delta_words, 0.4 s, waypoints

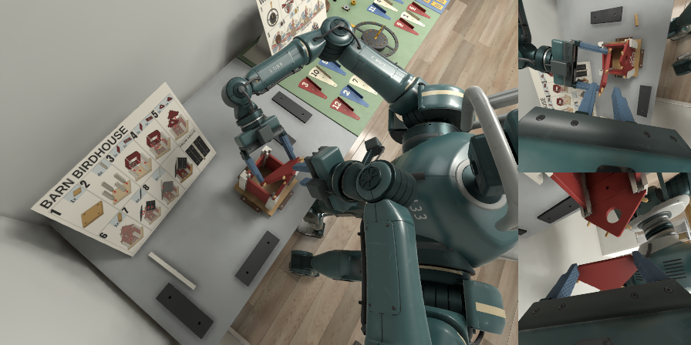R 105 582 250, 53 52 -67, 79 -1 61, 96. L 145 490 197, -31 86 41, 52 51 -68, 28. Base. Camera 819, 9 92 37, 99 -10 0

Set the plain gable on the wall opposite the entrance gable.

R tipaway 0 close 10 L left 16 down 43 away 21 tipaway 1 B500500500
